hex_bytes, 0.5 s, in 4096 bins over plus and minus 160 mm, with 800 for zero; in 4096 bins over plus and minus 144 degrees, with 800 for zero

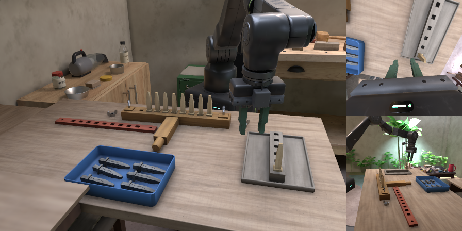R 173 325 626, -1 100 9, 100 1 5, 34. Base. Camera 469, -2 41 91, 100 4 0

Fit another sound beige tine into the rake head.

76CB018AB7F67C88EDB0C800800800
